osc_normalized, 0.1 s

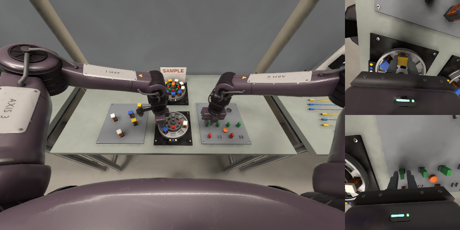R 467 -205 32, 0 0 -100, -1 -100 0, 23. L 457 61 48, 0 0 -100, 99 17 0, 25. Base. Head 0 55. Camera 128 -1 610, 56 0 -83, 0 -100 0

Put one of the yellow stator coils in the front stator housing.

[0.000, 0.000, 0.000, 0.000, 0.000, 0.000, 1.00, 0.000, 0.000, 0.000, 0.000, 0.000, 0.000, 0.27, 0.000, 0.000, 0.000, 0.000, 0.000]
